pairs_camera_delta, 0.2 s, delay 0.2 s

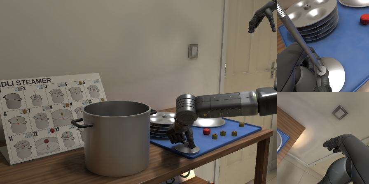R 600 -301 1331, 0 98 18, -64 -14 76, 96, tips 15 -12 123, 21 106 124, 4 106 125, -13 107 122, -28 104 102. L 182 204 1020, 31 90 31, 42 16 -89, 9, tips 18 -29 108, 18 -62 109, 7 -44 63, -10 -41 57, -22 -41 51. Base. Camera 403, 0 -98 -18

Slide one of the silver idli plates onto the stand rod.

R: position x=+1 y=+0 z=+0 | L: position x=+0 y=+5 z=+1 rotation rx=+0.0 ry=+0.0 rz=+0.1 grip=-9 thumb thumb_x=+2 thumb_y=-23 thumb_z=-15 index index_x=+5 index_y=+22 index_z=-15 middle middle_x=+0 middle_y=+0 middle_z=+0 ring ring_x=+0 ring_y=-2 ring_z=-1 little little_x=+1 little_y=+1 little_z=+1 | base forward=+0 left=+0 turn_left=+0.0
